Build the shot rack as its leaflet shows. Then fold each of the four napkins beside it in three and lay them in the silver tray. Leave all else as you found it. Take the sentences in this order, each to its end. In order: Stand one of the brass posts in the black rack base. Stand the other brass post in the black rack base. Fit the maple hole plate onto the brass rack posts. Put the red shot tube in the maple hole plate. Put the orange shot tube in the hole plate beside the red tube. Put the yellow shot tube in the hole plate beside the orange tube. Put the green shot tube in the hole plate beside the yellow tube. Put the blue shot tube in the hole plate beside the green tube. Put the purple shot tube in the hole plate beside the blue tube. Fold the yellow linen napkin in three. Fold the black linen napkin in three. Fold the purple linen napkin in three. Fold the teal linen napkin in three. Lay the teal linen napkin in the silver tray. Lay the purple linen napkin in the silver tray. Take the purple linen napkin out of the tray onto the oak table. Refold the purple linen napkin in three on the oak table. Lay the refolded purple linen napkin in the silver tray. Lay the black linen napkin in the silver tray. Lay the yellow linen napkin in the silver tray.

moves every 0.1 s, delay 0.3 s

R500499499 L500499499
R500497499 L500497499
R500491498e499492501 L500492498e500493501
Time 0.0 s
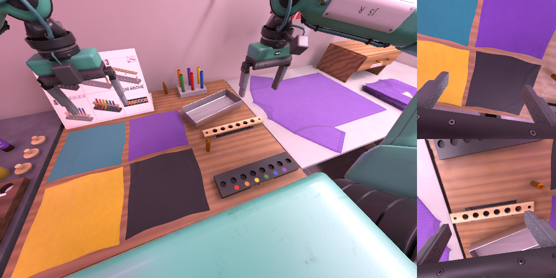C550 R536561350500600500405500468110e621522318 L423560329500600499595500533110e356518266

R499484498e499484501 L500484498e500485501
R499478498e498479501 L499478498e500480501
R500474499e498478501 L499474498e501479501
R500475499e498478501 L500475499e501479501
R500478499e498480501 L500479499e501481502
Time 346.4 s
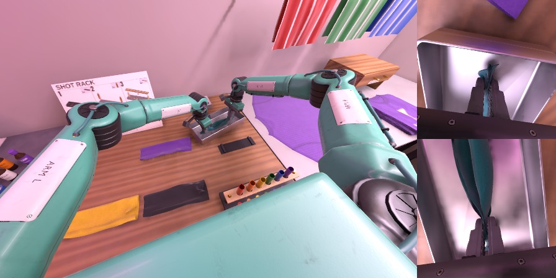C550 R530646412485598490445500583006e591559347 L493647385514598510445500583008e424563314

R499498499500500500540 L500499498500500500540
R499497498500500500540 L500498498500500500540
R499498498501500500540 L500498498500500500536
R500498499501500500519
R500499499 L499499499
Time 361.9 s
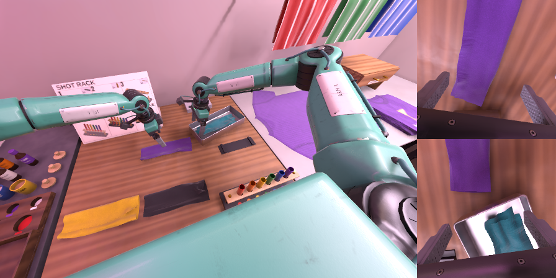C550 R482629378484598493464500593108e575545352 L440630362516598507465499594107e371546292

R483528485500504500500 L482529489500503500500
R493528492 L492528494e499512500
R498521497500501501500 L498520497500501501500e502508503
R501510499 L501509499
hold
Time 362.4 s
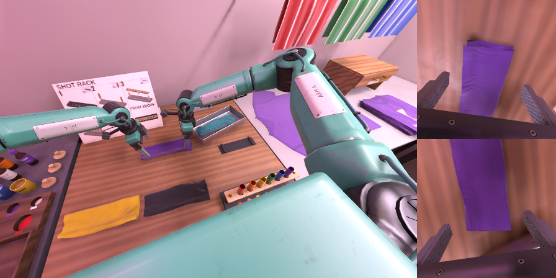C550 R465638366484599495473500596108e561548355 L422639353517598505473500596107e359550281

hold
hold
hold
hold
hold
R502499500 L502499500
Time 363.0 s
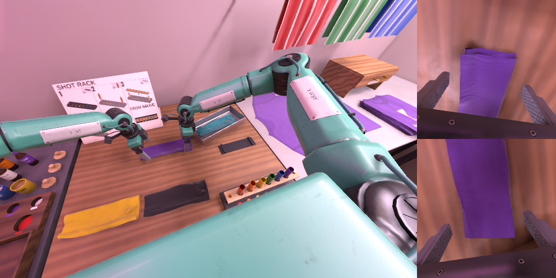C550 R465643366483598495474500597108e559551355 L422644353516599505474500597107e359552282

hold
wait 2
R500501499 L500501499
R499503499 L500503498
R499505498 L499506498
R499507498500499500500 L499508498
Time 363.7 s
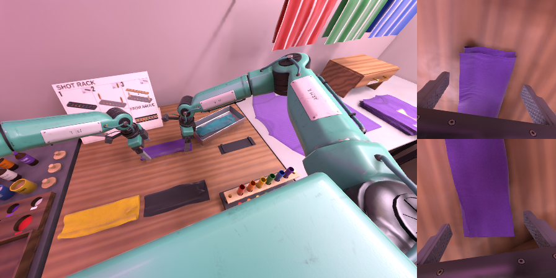C550 R465643366483598495474500597108e559551355 L422644353516599505474500597107e359553282

R499508498 L499508498500499500500
R499508499 L499508498
R499506499 L500507498
R499503499 L500504498
R500501499 L500501498
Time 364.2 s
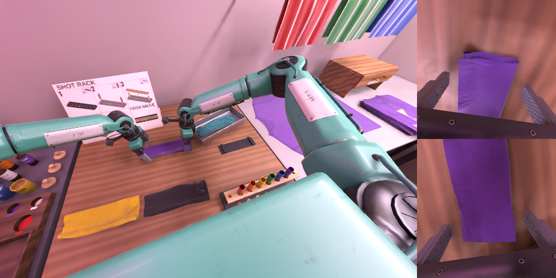C550 R465646366483598495473500596108e558553355 L422647353516599505473500596107e359555282

hold
hold
hold
R500499499500500500497 L501500499500500500497
R500500499500500500496
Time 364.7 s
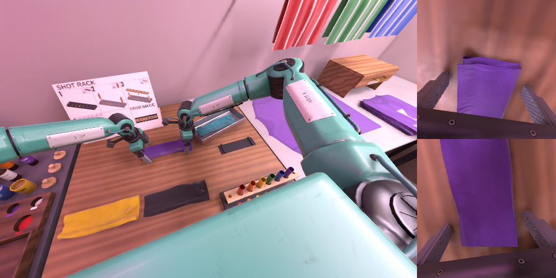C550 R464649366483598495473500596108e557555356 L421650352516599505473500596107e359556282

L500500499500500500497
R501499499500500500497
L500499499500500500497
R500499500500500500497
L501499500500500500497
R500499499500500500497
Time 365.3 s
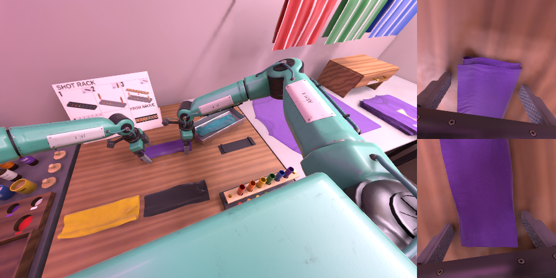C550 R464649366483598495473500596101e557555356 L421650352516599505473500596102e359556282

L501499499501500500497
R501499499500500500497
L500500499500500500497
R501499499500500500497 L500500499
L500500499500500500497
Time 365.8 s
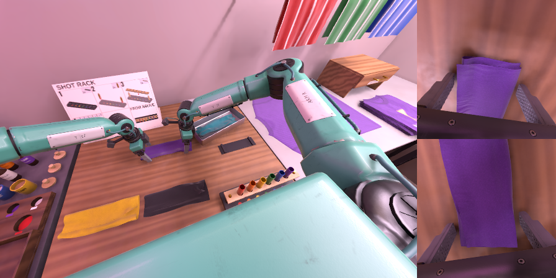C550 R464649366483598495473500596095e557555356 L421650352517598505473500596093e359556282

R500500499501500500497
L500499499500500500497
R500499499500500500497
L501499500500500500497
R501499499500500501497
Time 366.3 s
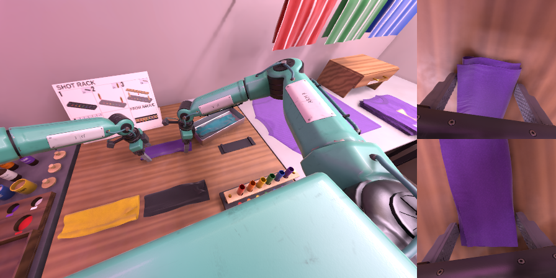C550 R464649366483599495473500596086e557555356 L421650352517598505473500596087e359556282

L501499499501500501497
R501499499500500500497
L500499499500500500497
R500499499500500500497
L501500499500500500497
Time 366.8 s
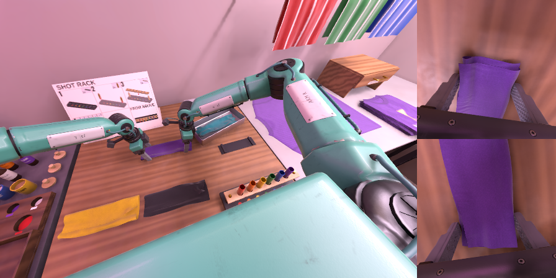C550 R464649366483598495473500596080e557555356 L421650352516599505473500596078e359556282

R500499499500500500497 L501499499
L501499499500500500497
R501499500500500500497
L500499499500500500497
R500499499501500500497
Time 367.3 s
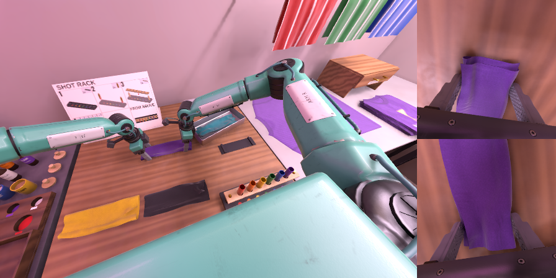C550 R464649366483598495473500596071e557555356 L421650352516599505473500596072e360556282

L501499499500500500497
R500499499500500500497
L501499499500500500497
R501500499500500500497
L500499499501500500497
